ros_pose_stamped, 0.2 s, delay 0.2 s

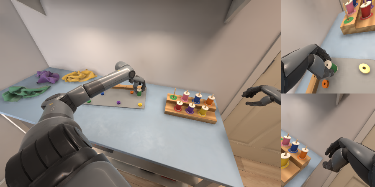R 758 -81 179, 23 44 -87, 71 53 46, 23, tips 17 27 123, 25 66 125, 6 66 125, -14 67 121. L 579 470 56, -1 0 -100, -96 26 1, 29, tips 17 -22 124, 25 -67 125, 6 -68 125, -13 -41 66. Base. Head 41 40. Camera 114 56 547, 58 50 -64, 66 -75 0
right_pose: {position: {x: 0.7581, y: -0.0812, z: 0.1795}, orientation: {x: 0.412, y: 0.873, z: 0.259, w: 0.011}}
right_gripper: {position: 0.0225}
right_thumb: {thumb_x: 0.0169, thumb_y: 0.0270, thumb_z: 0.1233}
right_index: {index_x: 0.0253, index_y: 0.0662, index_z: 0.1246}
right_middle: {middle_x: 0.0056, middle_y: 0.0658, middle_z: 0.1247}
right_ring: {ring_x: -0.0144, ring_y: 0.0670, ring_z: 0.1212}
left_pose: {position: {x: 0.5785, y: 0.4696, z: 0.0556}, orientation: {x: 0.606, y: -0.795, z: -0.002, w: 0.005}}
left_gripper: {position: 0.0289}
left_thumb: {thumb_x: 0.0168, thumb_y: -0.0222, thumb_z: 0.1236}
left_index: {index_x: 0.0254, index_y: -0.0673, index_z: 0.1251}
left_middle: {middle_x: 0.0056, middle_y: -0.0679, middle_z: 0.1252}
left_ring: {ring_x: -0.0132, ring_y: -0.0406, ring_z: 0.0661}
base: {forward: 0.0000, left: 0.0000, turn_left: 0.000}
head: {pan: 0.715, tilt: 0.697}

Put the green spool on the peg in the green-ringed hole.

right_gripper: {position: 0.0227}
right_thumb: {thumb_x: 0.0170, thumb_y: 0.0269, thumb_z: 0.1233}
right_index: {index_x: 0.0253, index_y: 0.0659, index_z: 0.1247}
right_middle: {middle_x: 0.0056, middle_y: 0.0660, middle_z: 0.1247}
right_ring: {ring_x: -0.0149, ring_y: 0.0668, ring_z: 0.1212}
left_pose: {position: {x: 0.5787, y: 0.4697, z: 0.0714}, orientation: {x: 0.606, y: -0.795, z: -0.002, w: 0.005}}
left_gripper: {position: 0.0135}
left_thumb: {thumb_x: 0.0168, thumb_y: -0.0282, thumb_z: 0.1226}
left_index: {index_x: 0.0253, index_y: -0.0652, index_z: 0.1242}
left_middle: {middle_x: 0.0056, middle_y: -0.0642, middle_z: 0.1237}
left_ring: {ring_x: -0.0132, ring_y: -0.0406, ring_z: 0.0617}
head: {pan: 0.714, tilt: 0.697}
